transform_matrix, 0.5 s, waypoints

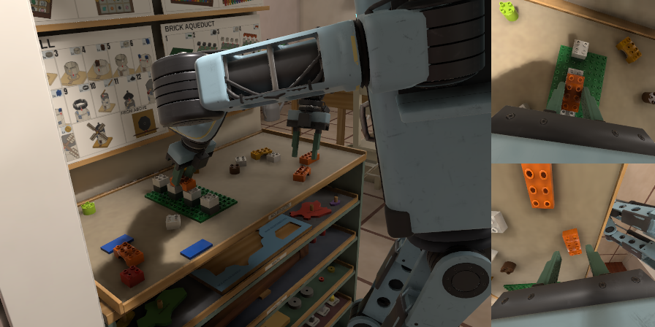R 248 -275 876, 7 33 -94, -98 20 0, 47. L 528 -51 882, 44 -22 -87, -45 -90 0, 31. Base. Camera 107 814 1305, 26 -89 -38, -96 -26 -5
right matrix: -0.189 -0.980 0.065 0.248 -0.922 0.200 0.332 -0.275 -0.338 0.003 -0.941 0.876; gripper: 0.047
left matrix: 0.778 -0.446 0.443 0.528 -0.385 -0.895 -0.225 -0.051 0.496 0.005 -0.868 0.882; gripper: 0.031
base: 0.000 0.000 0.000

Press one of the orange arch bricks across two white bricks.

right matrix: -0.189 -0.980 0.065 0.248 -0.922 0.200 0.332 -0.275 -0.338 0.002 -0.941 0.876
left matrix: 0.775 -0.447 0.446 0.526 -0.388 -0.895 -0.222 -0.054 0.498 -0.001 -0.867 0.868; gripper: 0.001
